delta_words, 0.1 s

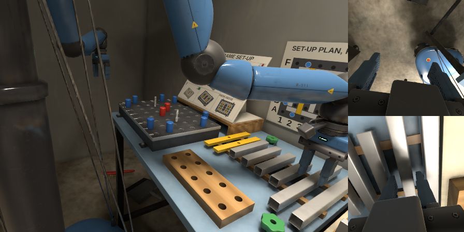R 383 277 406, 0 100 0, 51 0 -86, 37. L -409 199 1122, 0 100 0, 82 0 -58, 94. Base. Camera 331, 3 34 94, 100 -9 0

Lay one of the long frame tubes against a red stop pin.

R right 2 down 20 away 1 tipaway 0 L near 1 B500500500
